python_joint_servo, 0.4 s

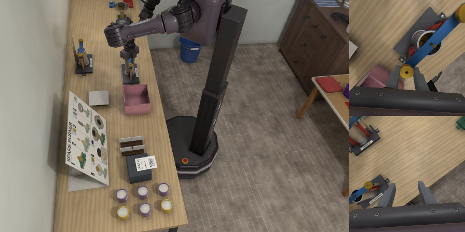R joints 72 45 -89 107 -63 -33 136, 518 -128 1058, 41 10 -91, 13 -99 -5, 50. L joints 72 38 -104 98 -67 -18 -45, 415 150 951, 0 0 -100, -23 -97 0, 29. Torso joints 927. Base. Camera -377 1257 2105, 24 -59 -77, -88 -47 9
right.servo_j([1.254, 0.780, -1.545, 1.866, -1.098, -0.580, 2.374])
right.gripper.move(0.050)
left.servo_j([1.249, 0.666, -1.807, 1.719, -1.162, -0.316, -0.787])
left.gripper.move(0.029)
torso.move(0.927)
base.move(0.000, 0.000, 0.000)

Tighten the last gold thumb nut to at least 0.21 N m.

right.servo_j([1.254, 0.781, -1.544, 1.868, -1.099, -0.580, 2.375])
left.servo_j([1.340, 0.643, -1.930, 1.732, -1.098, -0.260, -1.612])
left.gripper.move(0.018)
